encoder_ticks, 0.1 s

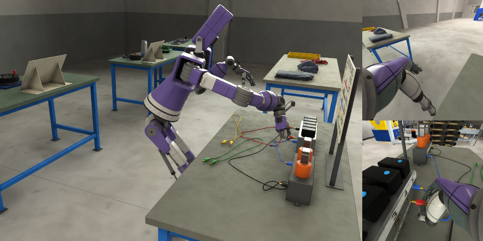R joints 101 23 -92 68 -136 98 -11, 639 -220 38, 49 -7 -87, -32 -94 -10, 3, tips 17 34 106, 18 58 108, 6 45 63, -10 43 55. L joints 23 40 36 128 44 -91 54, 438 412 179, 35 -35 -87, -71 -70 0, 96, tips 15 12 123, 21 -106 124, 4 -106 125, -13 -107 122. Torso joints 411. Base. Camera 251 -1912 739, -12 93 -35, 99 14 3
3198,2309,996,2825,499,3157,1921,3,17,34,106,18,58,108,6,45,63,-10,43,55,2309,2506,2463,3510,2549,1014,2665,96,15,12,123,21,-106,124,4,-106,125,-13,-107,122,411,0,0,2048

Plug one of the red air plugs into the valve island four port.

3198,2309,997,2822,499,3156,1921,0,19,43,102,20,49,103,6,46,63,-10,43,55,2309,2506,2463,3510,2549,1014,2665,96,15,12,123,21,-106,124,4,-106,125,-13,-107,122,411,0,0,2048
